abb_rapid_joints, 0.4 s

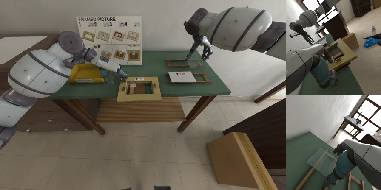R joints 128 47 -92 84 57 -104 117, 874 -415 57, 5 1 -100, 11 -99 0, 108, tips 22 -6 154, 30 122 155, 6 122 155. L joints 86 46 -40 110 98 -81 -39, 662 120 40, 0 -13 -99, 2 99 -13, 19, tips 24 -31 133, 25 -86 136, 9 -55 93. Torso joints 270. Base. Camera 257 -4 414, 64 -3 -77, -5 -100 0
T_ROB_R: MoveAbsJ [128.1,47.3,-92.2,84.0,57.3,-104.4,117.0], vmax, fine, tool0;
T_ROB_R: g_MoveTo 107.7;
T_ROB_R: Set_thumb [21.6,-5.9,153.8];
T_ROB_R: Set_index [29.9,122.2,154.9];
T_ROB_R: Set_middle [6.4,122.2,154.7];
T_ROB_L: MoveAbsJ [86.0,45.6,-39.7,110.0,97.8,-81.1,-39.2], vmax, fine, tool0;
T_ROB_L: g_MoveTo 18.8;
T_ROB_L: Set_thumb [23.6,-31.0,133.1];
T_ROB_L: Set_index [25.3,-85.7,135.6];
T_ROB_L: Set_middle [8.7,-54.7,92.6];
Set_torso [270.2];
Set_base [0.0,0.0,0.0];

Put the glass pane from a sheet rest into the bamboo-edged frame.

T_ROB_R: MoveAbsJ [127.8,44.4,-92.2,77.8,57.5,-107.2,120.5], vmax, fine, tool0;
T_ROB_R: g_MoveTo 107.5;
T_ROB_R: Set_thumb [21.6,-5.5,153.9];
T_ROB_R: Set_index [29.9,122.4,154.8];
T_ROB_R: Set_middle [6.4,122.9,154.7];
T_ROB_L: MoveAbsJ [85.9,45.6,-39.7,110.0,97.8,-81.1,-39.3], vmax, fine, tool0;
T_ROB_L: g_MoveTo 18.5;
T_ROB_L: Set_thumb [23.6,-30.9,133.1];
T_ROB_L: Set_index [25.2,-86.1,135.8];
T_ROB_L: Set_middle [8.8,-54.7,92.7];
